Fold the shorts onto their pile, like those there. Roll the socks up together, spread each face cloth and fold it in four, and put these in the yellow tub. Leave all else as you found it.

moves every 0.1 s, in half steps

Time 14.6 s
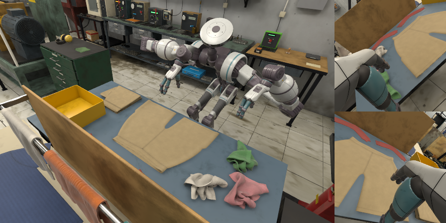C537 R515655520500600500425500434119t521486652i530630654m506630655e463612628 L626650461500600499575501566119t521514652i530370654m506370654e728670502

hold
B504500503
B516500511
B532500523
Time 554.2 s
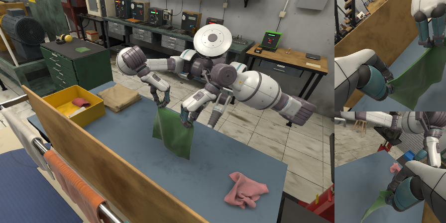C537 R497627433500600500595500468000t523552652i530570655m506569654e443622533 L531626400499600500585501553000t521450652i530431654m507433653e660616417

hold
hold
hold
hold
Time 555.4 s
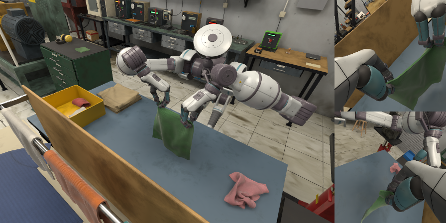C537 R497627433500600500595500468000t523552652i530570655m506569654e443622533 L531626400499600500585501553000t521450652i530431654m507433653e660616417

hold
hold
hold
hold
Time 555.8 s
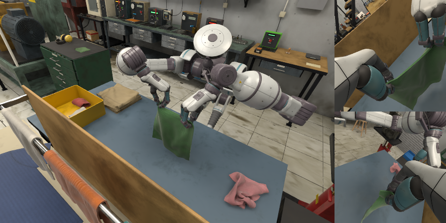C537 R497627433500600500595500468000t523552652i530570655m506569654e443622533 L531626400499600500585501553000t521450652i530431654m507433653e660616417

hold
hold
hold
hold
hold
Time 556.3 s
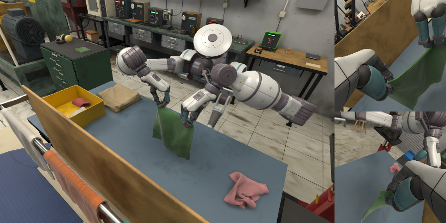C537 R497627433500600500595500468000t523552652i530570655m506569654e443622533 L531626400499600500585501553000t521450652i530431654m507433653e660616417

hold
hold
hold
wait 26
R486502492 L493504490
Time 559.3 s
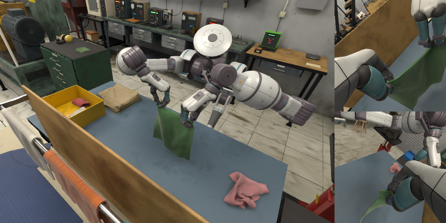C537 R497627433500600500595500468000t523552652i530570655m506569654e443622533 L531626400499600500585501553000t521450652i530431654m507433653e660616417

R473502482 L480504480
R456502471e510492487 L463504469500500497500
R445504465e511488489 L454506464500498497500
R437504461 L449506461500496500500
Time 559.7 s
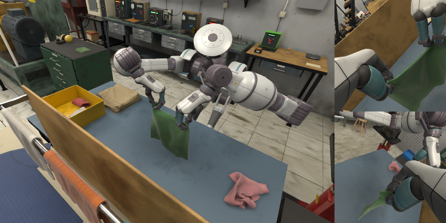C537 R490627428501600500595499468000t523552652i530570655m506569654e445620531 L524626396500600500585500553000t521450652i530431654m507433653e653615415

R439506460 L449508461
R440506461 L452508461
R443506464 L454508464499498499500
R447508468 L457508469
